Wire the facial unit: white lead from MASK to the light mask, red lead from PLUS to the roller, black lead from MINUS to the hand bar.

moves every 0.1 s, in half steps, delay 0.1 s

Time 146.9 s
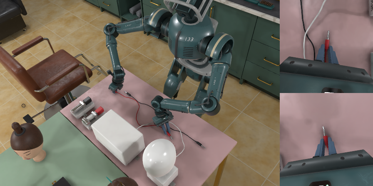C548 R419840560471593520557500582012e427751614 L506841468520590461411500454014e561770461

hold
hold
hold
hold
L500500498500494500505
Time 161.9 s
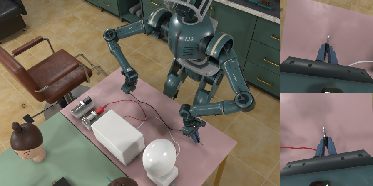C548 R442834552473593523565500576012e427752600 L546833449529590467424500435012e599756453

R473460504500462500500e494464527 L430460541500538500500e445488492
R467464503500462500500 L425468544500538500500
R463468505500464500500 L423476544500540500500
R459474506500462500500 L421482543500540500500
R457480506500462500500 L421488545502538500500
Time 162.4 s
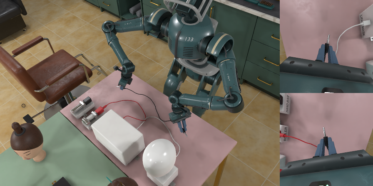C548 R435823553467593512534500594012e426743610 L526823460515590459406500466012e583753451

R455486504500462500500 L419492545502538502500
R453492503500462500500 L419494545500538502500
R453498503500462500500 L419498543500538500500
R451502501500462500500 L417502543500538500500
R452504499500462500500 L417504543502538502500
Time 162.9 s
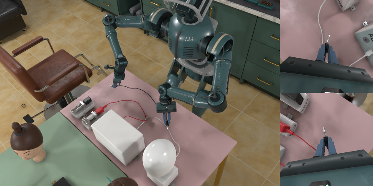C548 R422820554464593500499500600012e427740622 L504820472500590456400501502012e564754454

R454508498500462500500 L417506541502538502500
R456510496500462500500 L416508539500538502500
R456514494500462500500 L414510538500540502500
R457516492500462500500 L414512536502538500500
R457518490498462500500 L413516532502538500500
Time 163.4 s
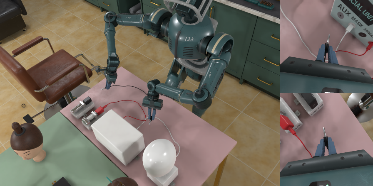C548 R410822553467593487464500593012e429740628 L481822483484590459407500538012e548754462

R460518486498462500500e499500496 L414520526502538502500
R462518485500462500500e496498485 L416522521502538502500
R468514483500470500500 L430522510500532502500
R478512485500478500500 L447518503500524502500
R485510490500486502500 L468512499500512502500
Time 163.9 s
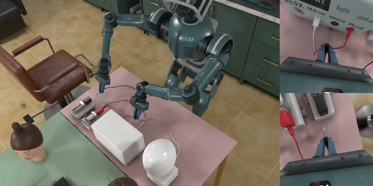C548 R399827549473593477435500576012e428740626 L458827490471590467426501567012e536756471

R489506492 L480508497502504500500
R493504495500498500500 L490506497500502500500
hold
L500500500
hold
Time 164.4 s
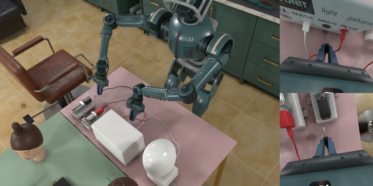C548 R396829547474593475430500571012e428741624 L453830489469590469430500572012e534757473

hold
R492502501 L501500492502500500500
R486502502502500498500 L502500486
R480502501 L501502480
R476502497 L497502477500498498500
R481502493500500498500 L493502481
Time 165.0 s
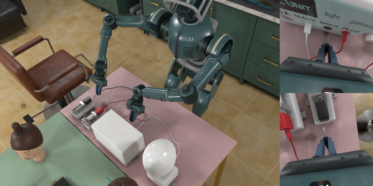C548 R393829548475594476430500571012e427741623 L453830487469590470430500572012e535757472

R487502492 L490500486
R489500492 L491500491
R491500493 L493500493
R491500491 L493500493
R491500491 L491500491
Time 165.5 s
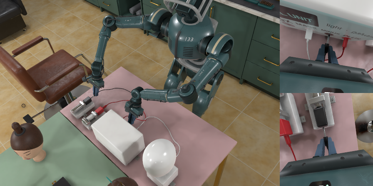C548 R389829546476594476430500571012e427742620 L451830483470590470430500571012e534757473

R489500490 L488500488
R486502486 L486500488
R482500483 L482500485
R481500479 L477500479
R479500477 L475500478500502502500
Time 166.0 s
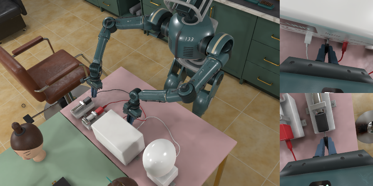C548 R386829543476594476430500571012e426742616 L449830480471591470429501571012e533758474

R477500477 L473500476499502504500
R473500474 L471500474
R479500479 L475500478
R479498479 L476500481
hold
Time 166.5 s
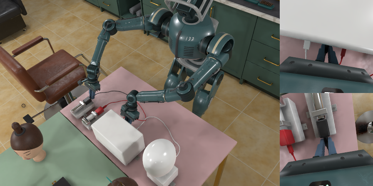C548 R384829540477595477430500571012e426744611 L446830477472592471430501571012e531758477

hold
R488498488495498505500 L486500488
R495498495 L493500495
R500498500 L498498500
R504498503 L501498504
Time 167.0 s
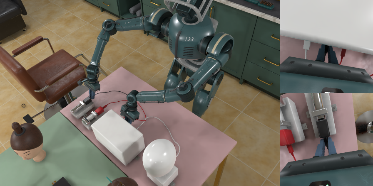C548 R384829540477595478429500571012e426743612 L446830477471591471430501571012e531758476

hold
hold
R502498500500500500500 B500500500
hold
hold
R500498500
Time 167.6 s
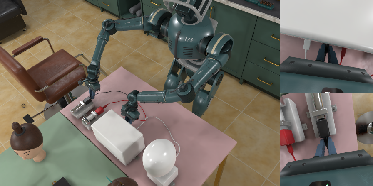C548 R384829540477594477429500571012e426743613 L446830477470591470430500571012e532758475

hold
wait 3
R502498500500500500514 L501498504500500500515
hold
R500500500
hold
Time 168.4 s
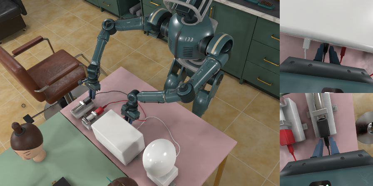C548 R384829540477594477429500571026e426743613 L446830478470591470430500571024e532758475

hold
R507488507500500502500 L507490505
R520470519498500502533 L518472517500500500533
R532450533 L530448529
R541436542500500500500 L541434538
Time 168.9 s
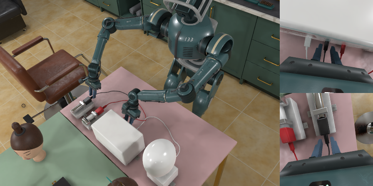C548 R386826542476594476429500571028e426741617 L448827480470591470430500571028e533756473

R544428545 L546428545
R546428545 L548428547
R543436542 L543436540
R533450535 L536450533500500498500
R523468523 L523468523
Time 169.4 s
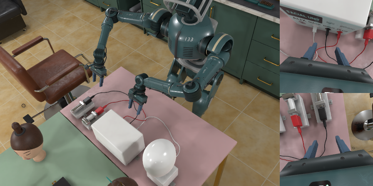C548 R398808554475594476429500571059e431736636 L460809491469590470430499571060e538745466

R512482512 L512482512
R505492505 L507492507
R502496502
hold
R500500500
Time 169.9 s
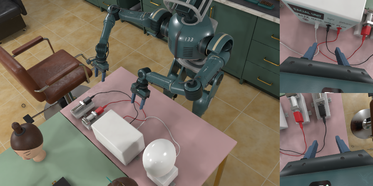C548 R401803557476594476429500571059e434736641 L463804495470591470430500571060e539743466

hold
hold
hold
hold
hold
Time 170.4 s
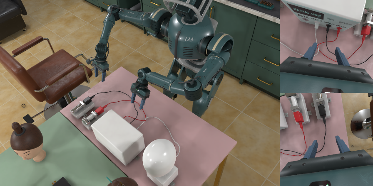C548 R401803558476594476429500571059e434736641 L463804495470591470430500571060e539743466

hold
hold
hold
hold
hold
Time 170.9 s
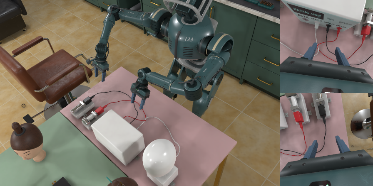C548 R401803558476594476429500571059e434736641 L463804495470591470430500571060e539743466

done
